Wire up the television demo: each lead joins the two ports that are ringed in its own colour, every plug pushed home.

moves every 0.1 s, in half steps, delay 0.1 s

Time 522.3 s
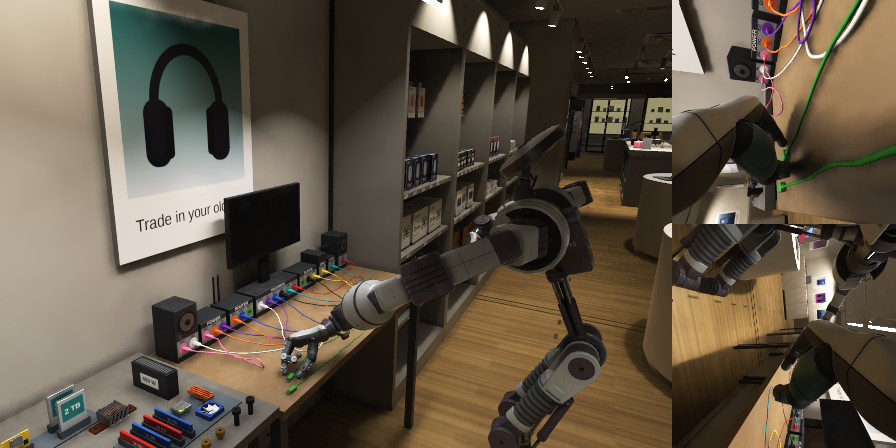C514 R647681771426566493499488401016t521533653i523584655m509554592e785600788 L469712580472566430595510472013t516465652i523418655m509445593e560611531

Lt505496501i500505500
Lt505494500i500505500
Lt505494500i500505500
Lt506493500i501506500
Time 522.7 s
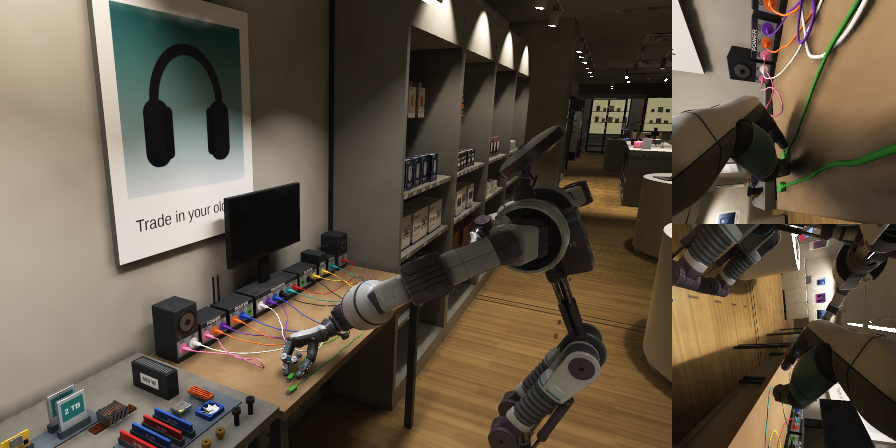C514 R647681771426566493499488401016t521533653i523584655m509554592e785600788 L469712580472566430595510472009t516463653i523422655m509445593e560611531

L500510496t505494500i501507500
Lt505494500i501508499
Lt505496499i501506498
Lt505491498i502512496m500501498
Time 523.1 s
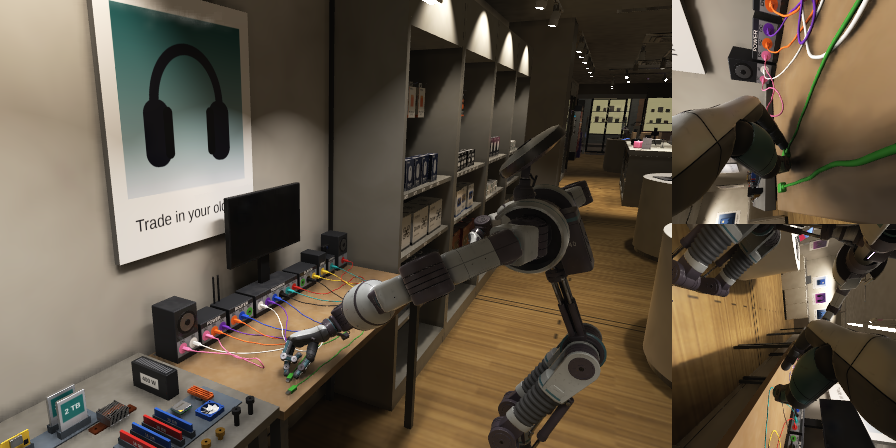C514 R647680771426566493499488401016t521533653i523584655m509554592e785600788 L469712580472566430595511472003t517458653i523425656m509445593e560611531

Lt505485495i503518493m500501496
Lt505483495i503520493
Lt505484495m500500496
Lm500500496
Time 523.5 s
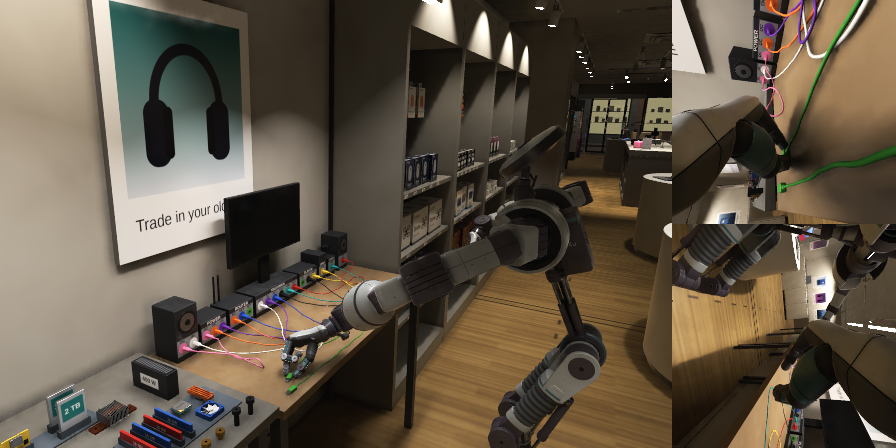C514 R647680771426566493499488401016t521533653i523584655m509554592e785600788 L469712580471566430595511472000t518456653i524426655m509446589e560612531

Lm500500496
hold
L501506497m500500496
L500488500499502498500
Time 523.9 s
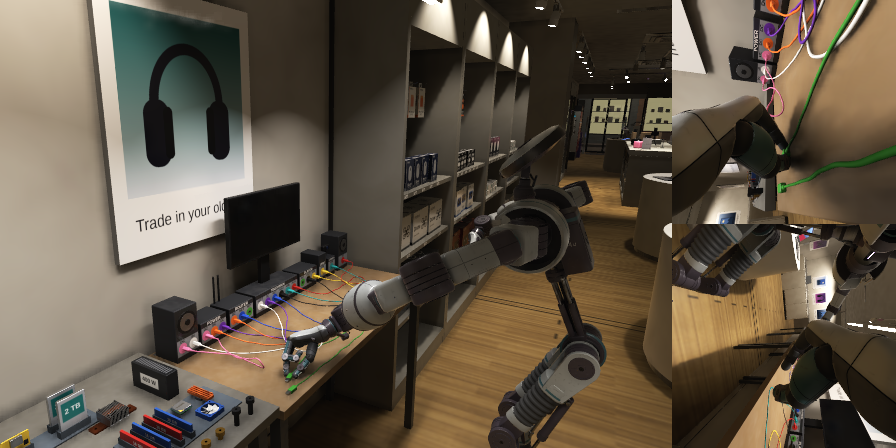C514 R647680771426566493499488401016t521533653i523584655m509554592e785600788 L469712580471566430595512472000t518456653i524426655m509446585e560612531

L498464505499506498500e510484487
L492440527499518498500t504487496i503517495m500500497e516476478
L487430549499532498500t504491498i502511497m500499497e518478477
L482440569500542500500t504492498e514484483
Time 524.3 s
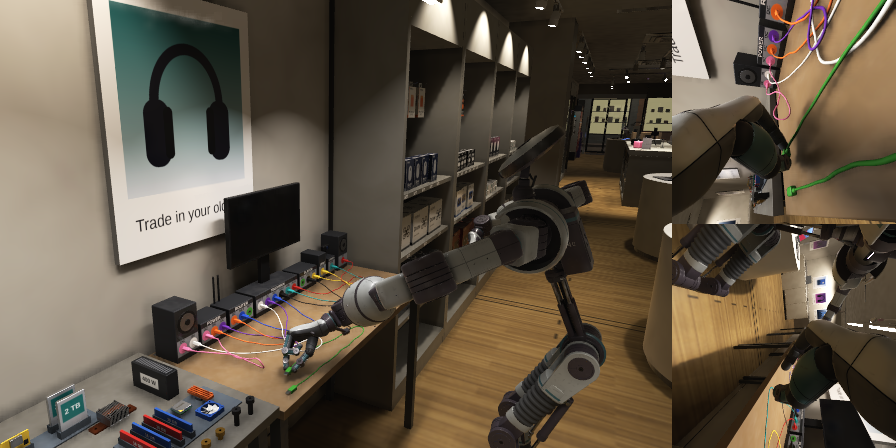C514 R646680771426567493499488401016t521533653i523584655m509554592e785601788 L467704584466566433592510463000t518457653i524427655m509446581e563608527

L475452578501550502500t503489497i501512496m500499498
L474470581500552500500t503487497i502513496
L472480582500554500500t503485496i502515495
L473488584500554500500t504484495i503516494
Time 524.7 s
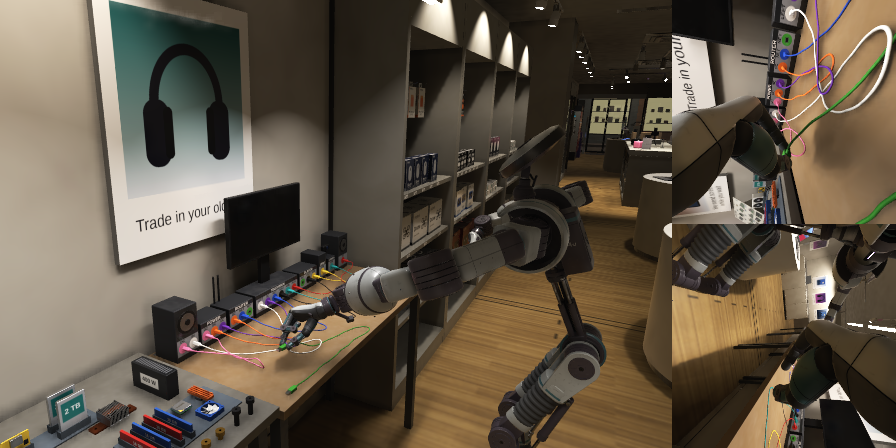C514 R646680771426566493499488401016t521533653i523584655m509554592e785600788 L461694601445566449573510433002t518458653i524427655m509444579e565606526

L473490584501554502500t504482494i503518493e492492508
L472494582501554502500i503518494e484488518
L470498583500556500500e480492524
L469500583500556500500i502517494e476498530
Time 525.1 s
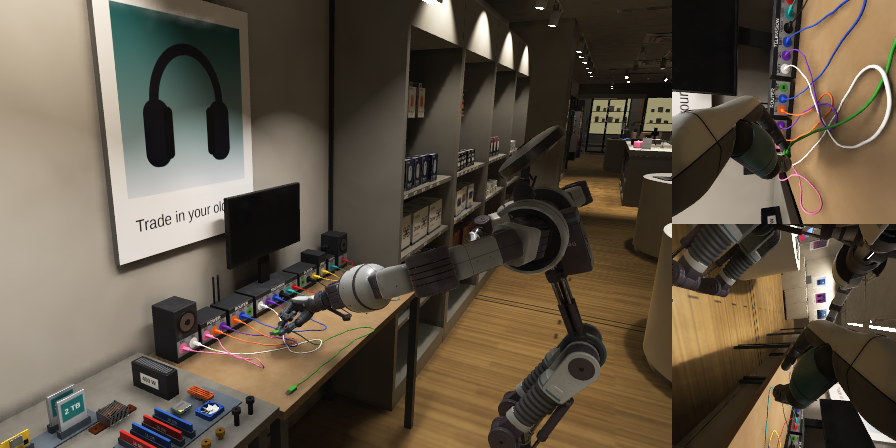C514 R647680771426567493499488401016t521533653i523584655m509554592e785601788 L455693617430565470547510412001t518458653i525428655m509444578e562605528

L466502582502554499500e469500540
L464506583502554499500e463506551
L460506585500554500500
L456508589500554500500
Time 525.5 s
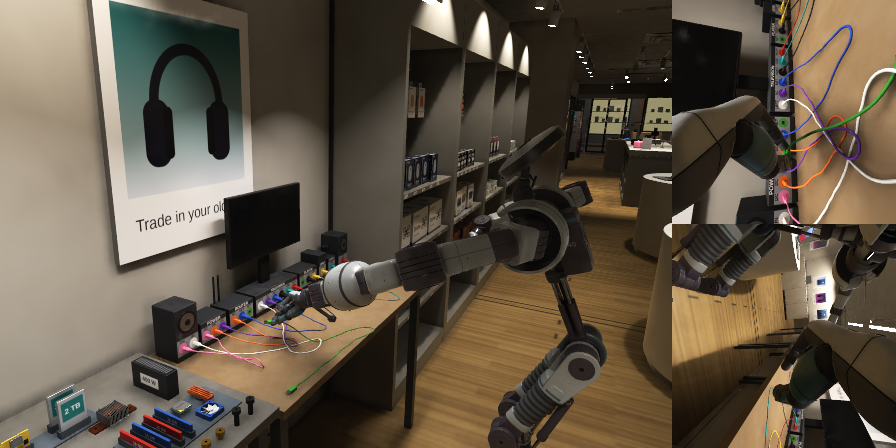C514 R646680771426566493499488401016t521533653i523584655m509554592e785600788 L446693639424565504504510401001t517458653i524428655m509445578e553605540

L454518590500554500500
L447520588502550499500
L444522581502542499500
L449524568500532500500
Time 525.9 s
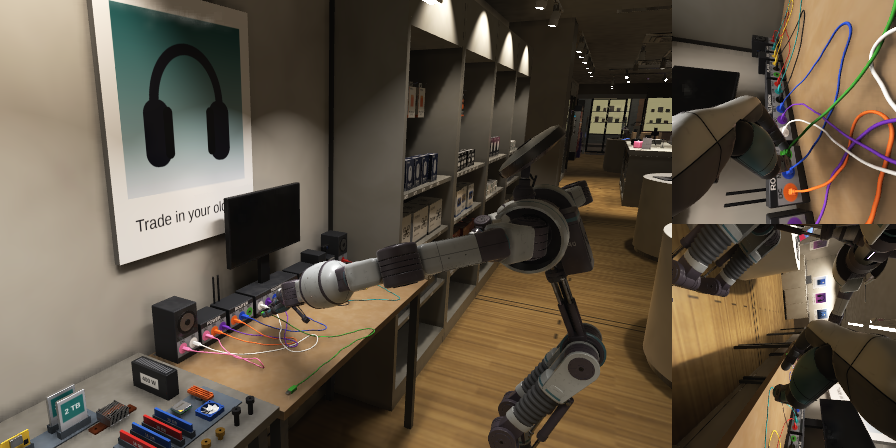C514 R646680771426567493499488401016t521533653i523584655m509554592e785600788 L437695656430565529470510405001t517458653i524428655m509445578e545611556

L456526554500522500500
L465522535
L474518520501504502500t504485496i502515495
L486508508t504487497i502513496
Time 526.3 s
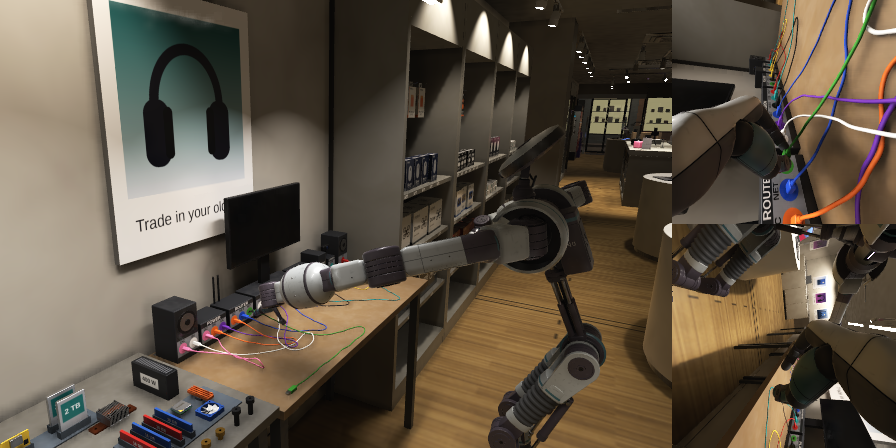C514 R646681771426567493499488401016t521533653i523584655m509554592e785600788 L428700669437565541454511412001t517458653i524428655m509445578e538620579

L494504502t503492498i501508498
Lt503491498
hold
hold
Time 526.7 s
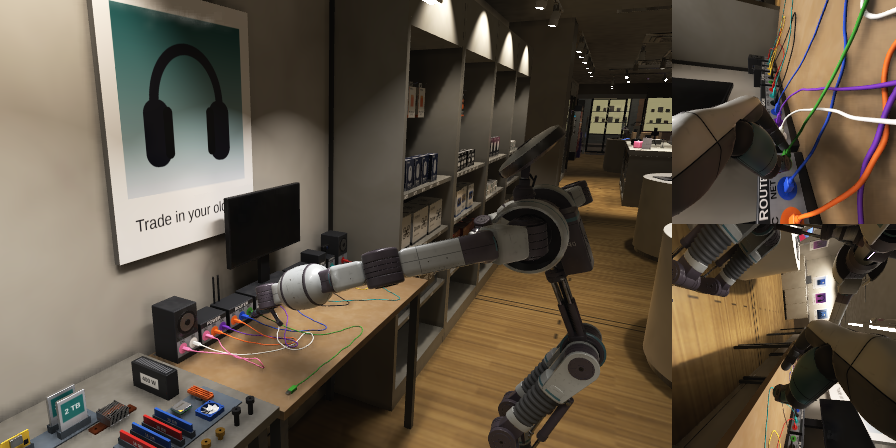C514 R646680771426567493499488401016t521533653i523584655m509554592e785600788 L426701670436565542453511412002t518458653i524427656m509445578e538622583

Lt503490497i502510497
L500500500503500497500t503489497
L497500499508500494500
L497502499510500493500
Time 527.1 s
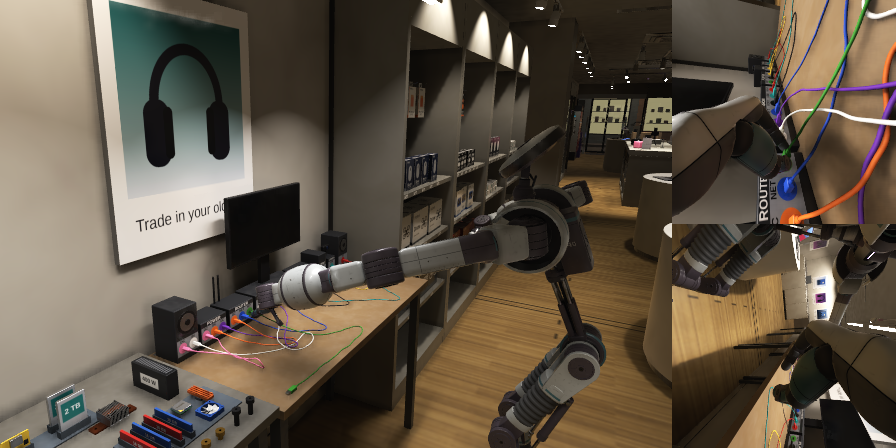C514 R646680771426566493499488401016t521533653i523584655m509554592e785600788 L426701670437565542453512412002t518458653i524427656m509445578e538622583

L497504499512500493500
L498504501512500493500
L498504501510500493500
L496502502
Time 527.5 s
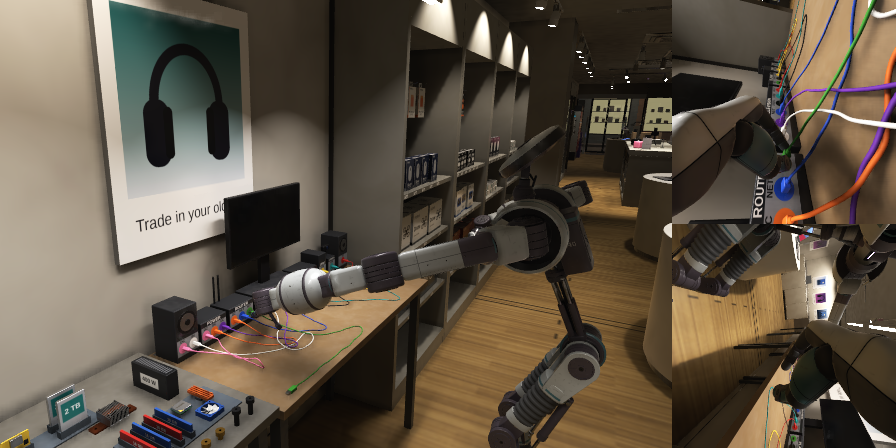C514 R646680771426567493499488401016t521533653i523584655m509554592e785600788 L425701670440564548454521414002t518458653i525427656m509445578e538627585

L496500502
L496498502500500500500
L497500503t503488497i501511496
hold
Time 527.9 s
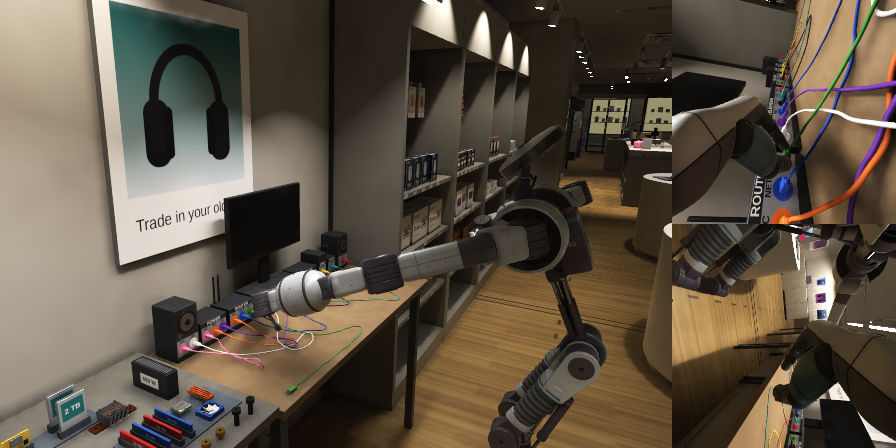C514 R646680771426566493499488401016t521533653i523584655m509554592e785600788 L425701671441564549454524414002t518458653i525427656m509445578e538628588

L494502502t503486496i502513496
Lt503484495i502515495
L496502506t504482494i503517494
L493502505t504481494i503519493
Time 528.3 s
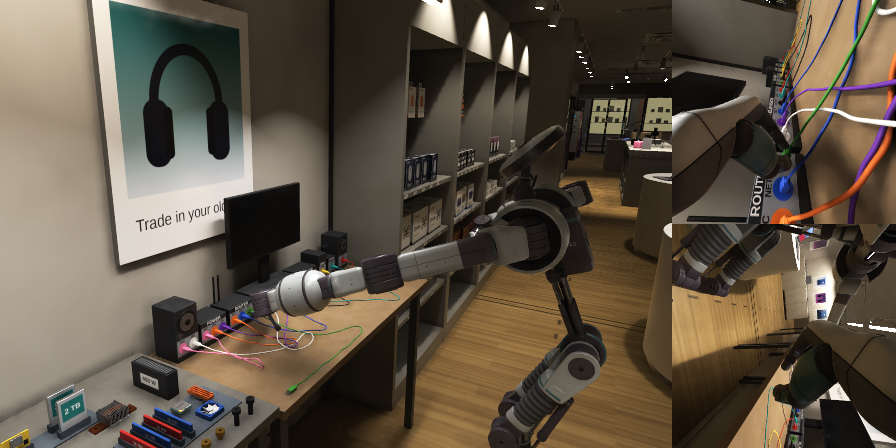C514 R647680771426566493499488401016t521533653i523584655m509554592e785600788 L425701671441564549454524414001t518457653i525427655m509445578e538629588

L493502503t504479493i504521492
L498502501i503521492
L498502501
hold
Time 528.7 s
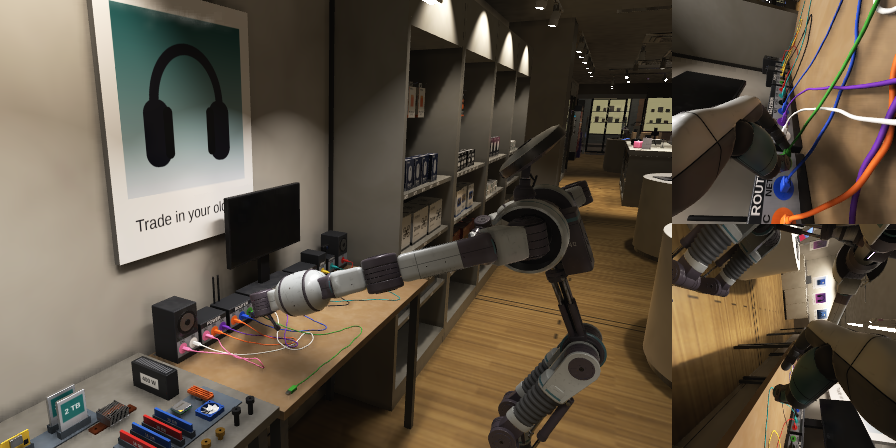C514 R647680771426566493499488401016t521533653i523584655m509554592e785600788 L424701671441564549454524414000t518457653i526428655m509445578e538629588

hold
hold
hold
hold
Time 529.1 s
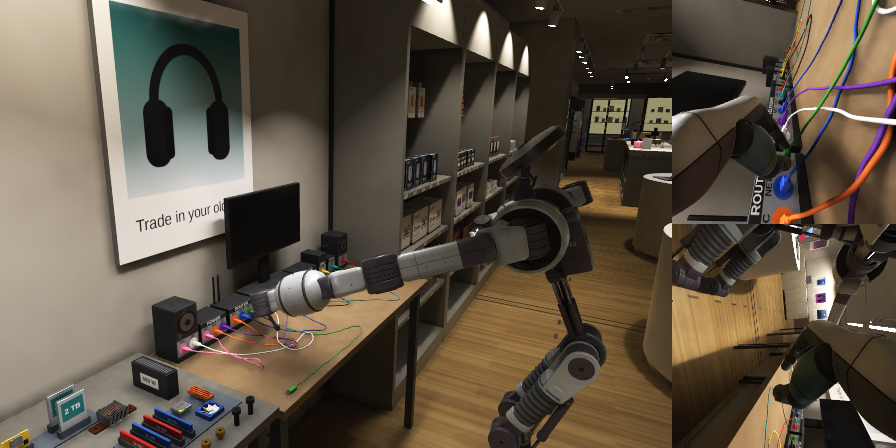C514 R647680771426566493499488401016t521533653i523584655m509554592e785600788 L424701671441564549454524414000t517457653i526428655m509445578e538629589

L499502503502500499500
L499502503504500498500
L500502504505500496500
L498502505507500495500
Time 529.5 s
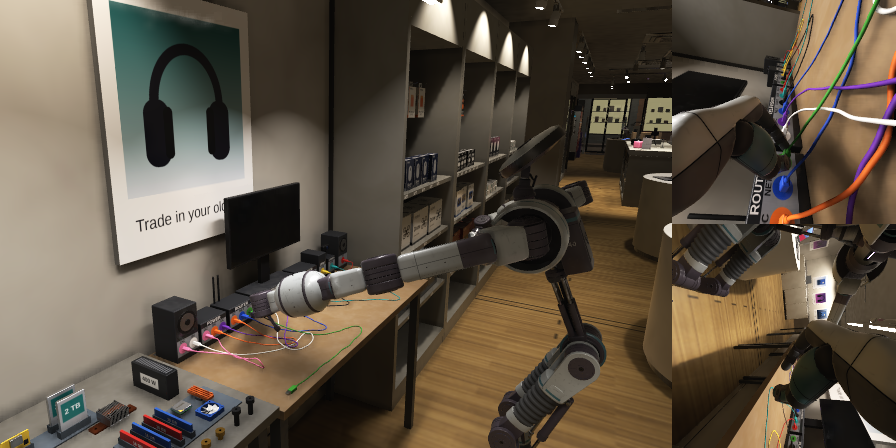C514 R647680771426566493499488401016t521533653i523584655m509554592e785600788 L424701671442564550455526415000t517457653i526428655m509445578e538629589

L495502504507502497500
L493502505506502498500
L492502508498500501500t506480493
L493502509493500505500
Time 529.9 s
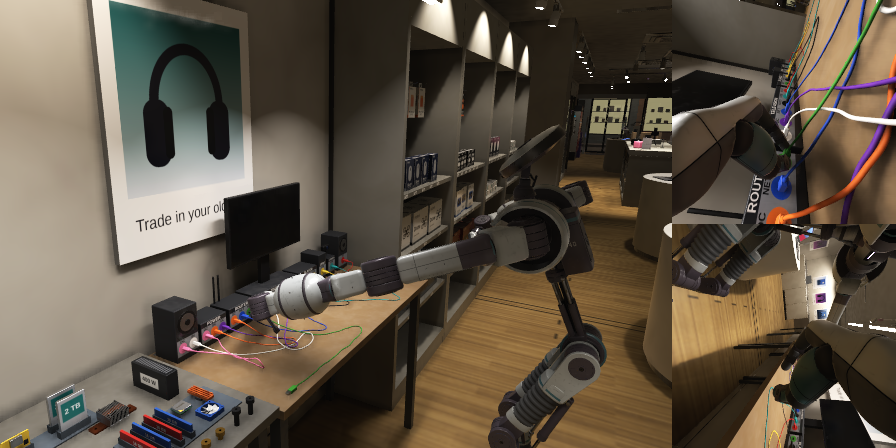C514 R647680771426566493499488401016t521533653i523584655m509554592e785600788 L424701671443564552455529416000t518456653i526428655m509445578e538631592

L491500510
L491502510500500500500
L491506510
L498502501500500500500
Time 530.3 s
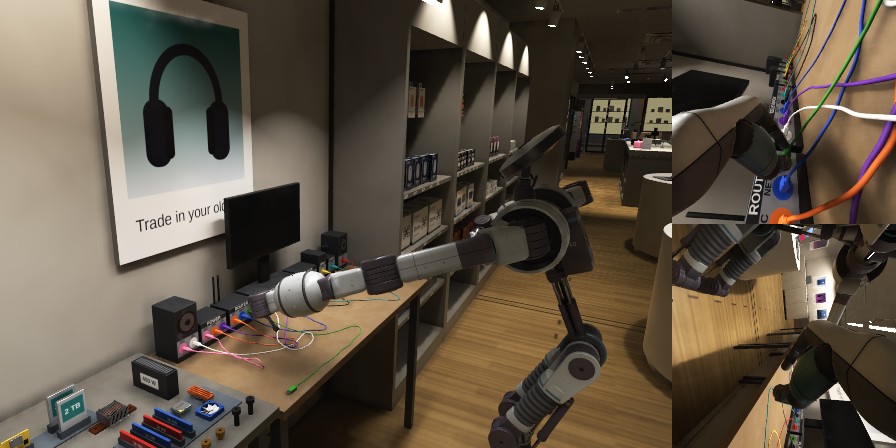C514 R647680771426566493499488401016t521533653i523584655m509554592e785600788 L423701672443564551455528415000t518457652i526428655m509445578e538631593

hold
hold
hold
hold
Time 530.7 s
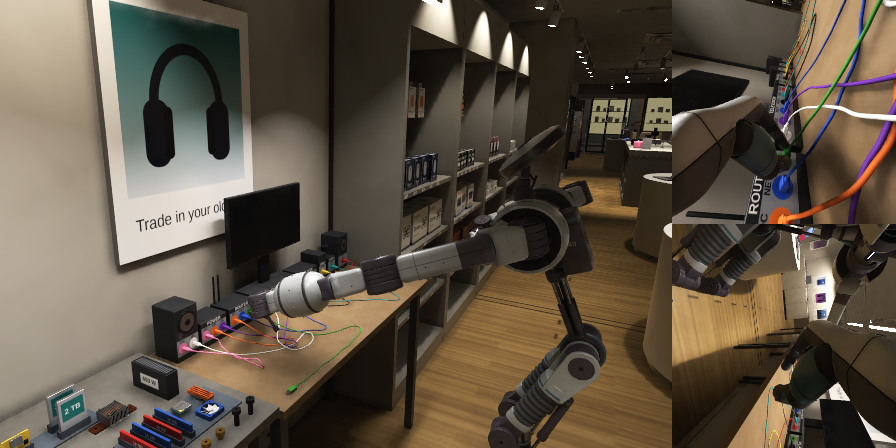C514 R647680771426566493499488401016t521533653i523584655m509554592e785600788 L423701671442564551455527415000t518457652i526428655m509445578e538631592

hold
Lt506478493i502522491
L496502506t508469488i504531486
L494502507t508468487i505532485
L492502508
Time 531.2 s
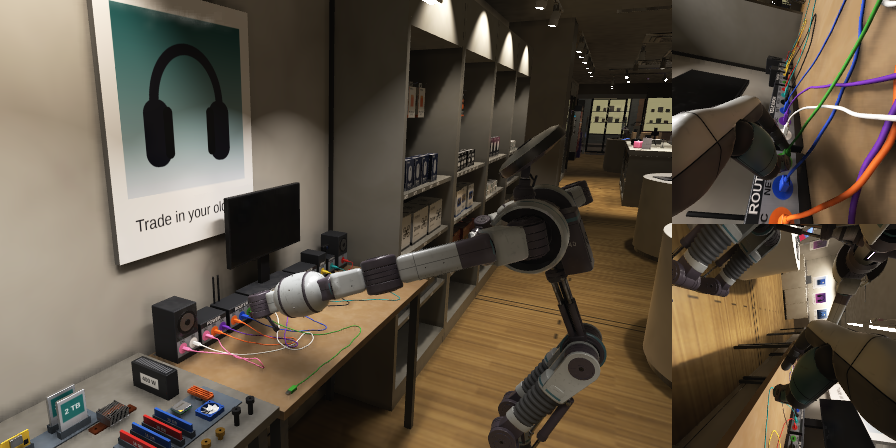C514 R647680771426566493499488401016t521533653i523584655m509554592e785600788 L423701671443564551455527415000t518457652i525428655m509445578e538631593

L491504508
L487504510
L485504511
L483504512
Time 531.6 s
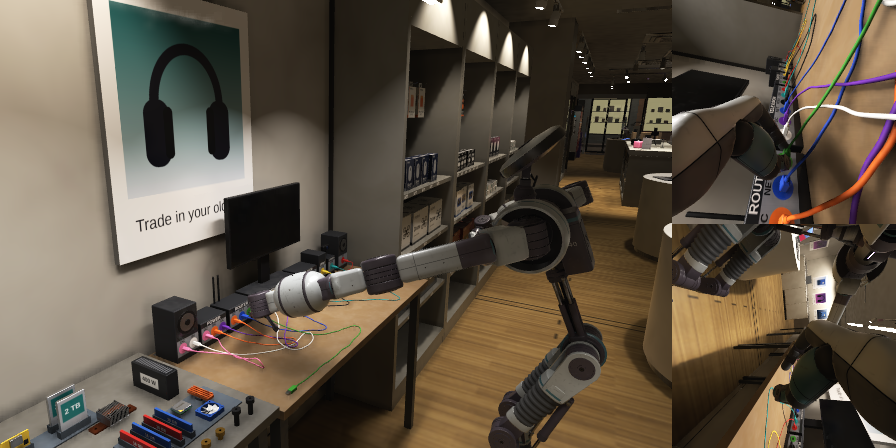C514 R647680771426566493499488401016t521533653i523584655m509554592e785600788 L423701672443564551454527415000t518456652i524428655m509445578e538632595

L483506512
L482506514
L480506515
L496506502500500500500
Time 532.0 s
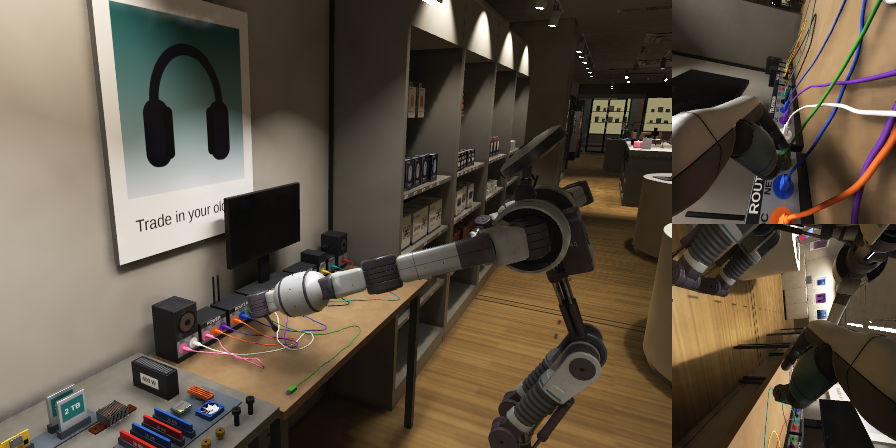C514 R647680771425566493499488401016t521533653i523584655m509554592e785600788 L423701672443564551454527415000t518456652i524428655m509445578e538632597

L501506502
hold
hold
hold
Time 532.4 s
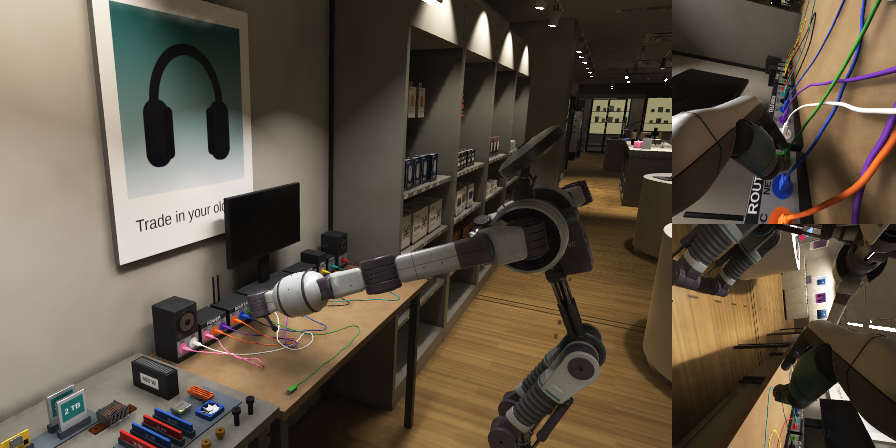C514 R646680771426566493499488401016t521533653i523584655m509554592e785600788 L422701672443564551454527415000t517456652i524428655m509445578e538631595

hold
L505500502502500499500
L512500497
L511500495500500500500
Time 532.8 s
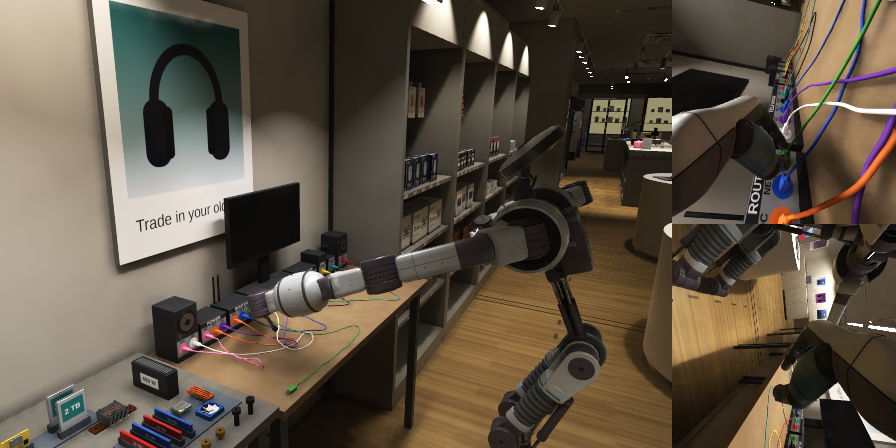C514 R646681771426566493499488401016t521533653i523584655m509554592e785600788 L423701672443564551455527415000t517457652i524428655m509445578e538632595

hold
hold
hold
L502498499500500500500
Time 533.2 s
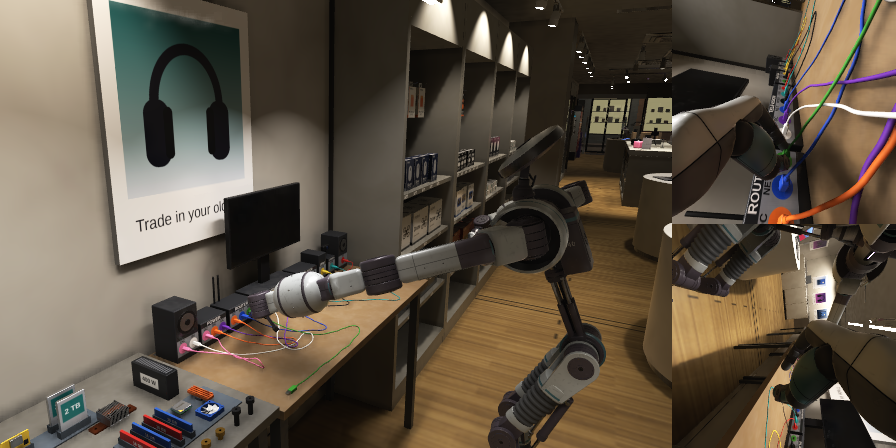C514 R646681771426567493499488401016t521533653i523584655m509554592e785600788 L423702672442564551455527415000t516456652i524428655m509445578e538631592

hold
hold
hold
hold
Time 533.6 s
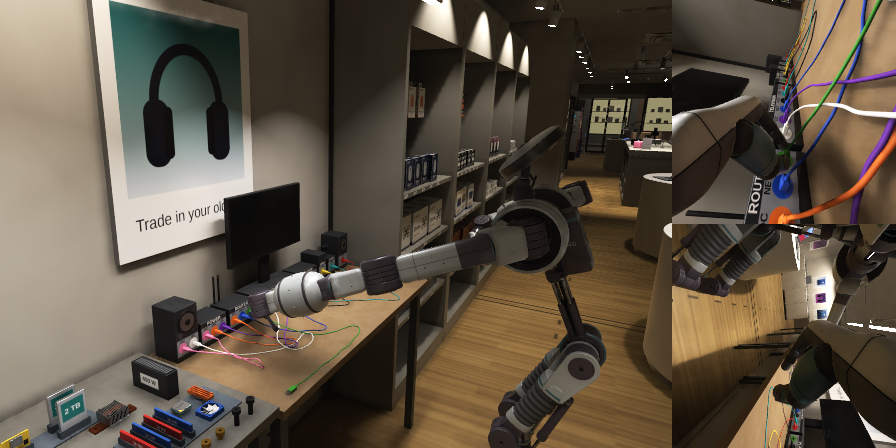C514 R646680771426567493499488401016t521533653i523584655m509554592e785600788 L423701672442564551455527415000t516456652i524428655m509445578e538631593

L500500500
hold
hold
hold
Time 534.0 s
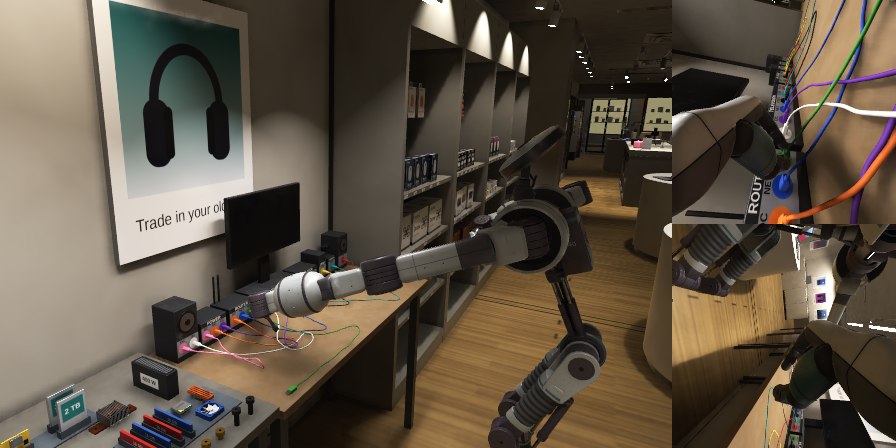C514 R646680771426566493499488401016t521533653i523584655m509554592e785600788 L423701672442564551455527415000t516456652i524428655m509445578e538631594

hold
L504500498t505482494i503519493
L507500497t500498500i500502500
L511500495500502500500t500501500i500499500
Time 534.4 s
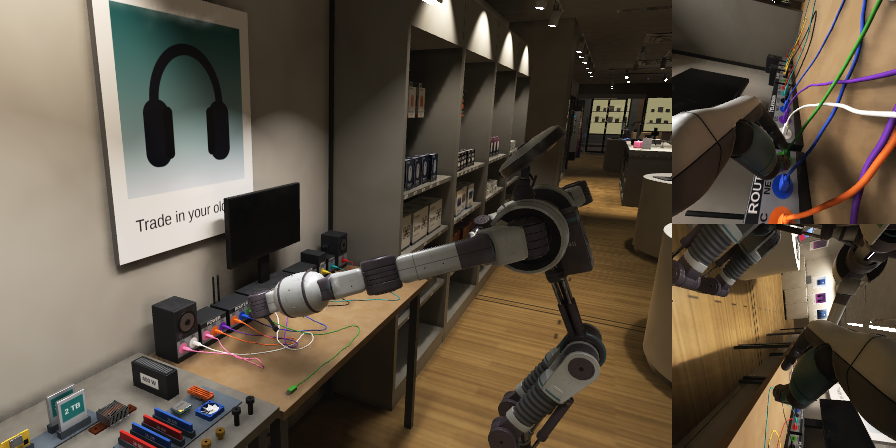C514 R646680771426567493499488401016t521533653i523584655m509554592e785600788 L423701672442564551455527415000t516457652i524428655m509445578e538631592

hold
Lt502500499i500500499
Lt502500500i500499500
Lt501503500i499496500
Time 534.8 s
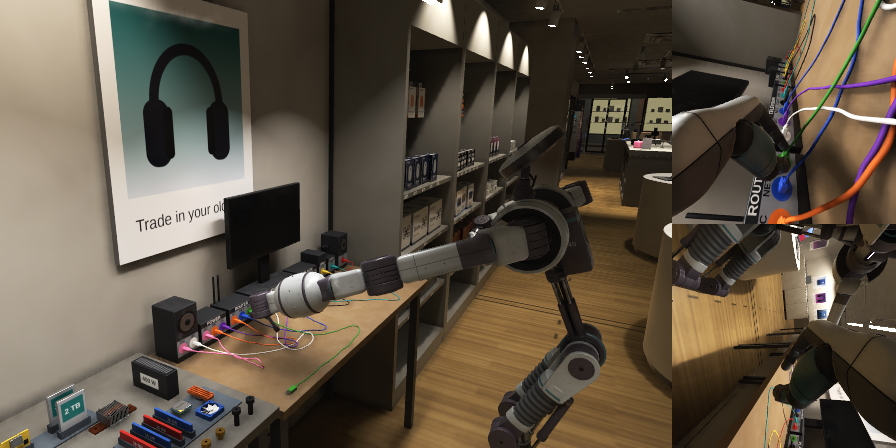C514 R647680771426566493499488401016t521533653i523584655m509554592e785600788 L424701671442564551454527415004t516459652i524426655m509445578e538631591

Lt504508500i499491499m500501506
Lt505510500i499490499
Lt504506501i499494500m500501510
Lm499499506
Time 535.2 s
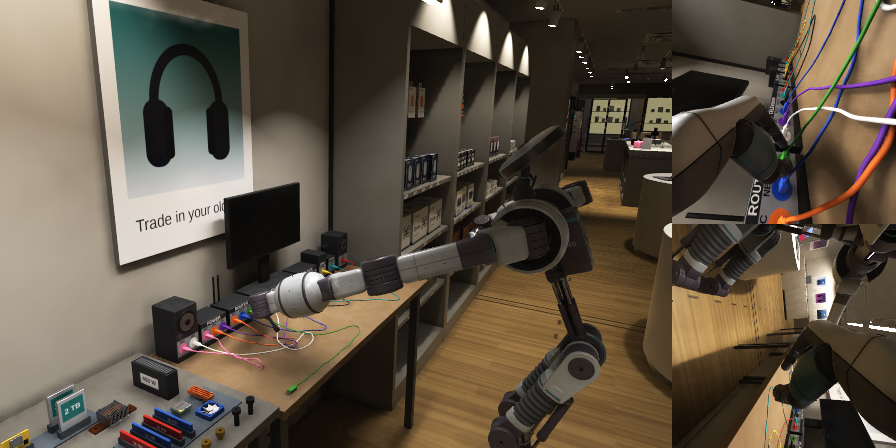C514 R646680771426566493499488401016t521533653i523584655m509554592e785600788 L424701671442564551454527415013t519465652i523419654m509446583e538631591

Lt502501501m499499505
Li500501500m500500503
Lt503501501m500500503
L504492494500498500500
